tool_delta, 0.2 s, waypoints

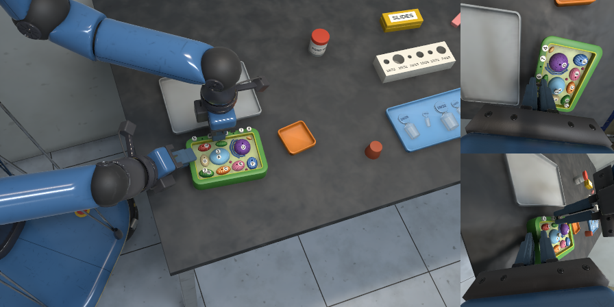R -58 967 475, 56 63 54, 67 -73 15, 16. L 9 954 532, 0 100 0, 22 0 -98, 9. Camera 1004, 3 89 45, 100 -4 0

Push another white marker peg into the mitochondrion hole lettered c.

R498491505503500501498 L502501495500500500497
